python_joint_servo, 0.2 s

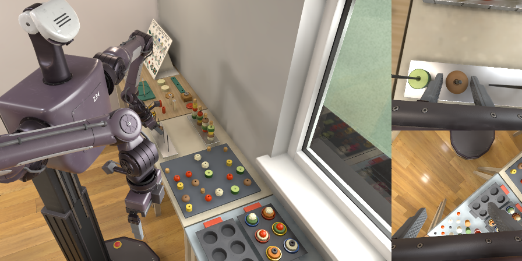R joints -25 137 43 125 -70 38 160, 389 -212 478, 0 0 -100, 0 100 0, 110. L joints -5 86 -103 92 43 -23 -59, 89 577 53, 39 31 -87, 62 -78 0, 49. Torso joints 932. Base. Camera 636 -639 1166, -21 73 -65, 96 27 0
right.servo_j([-0.434, 2.383, 0.758, 2.182, -1.214, 0.657, 2.785])
right.gripper.move(0.110)
left.servo_j([-0.089, 1.506, -1.794, 1.602, 0.754, -0.401, -1.024])
left.gripper.move(0.049)
torso.move(0.932)
base.move(0.000, 0.000, 0.000)

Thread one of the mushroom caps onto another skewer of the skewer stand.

left.servo_j([-0.096, 1.613, -1.791, 1.714, 0.766, -0.387, -1.048])
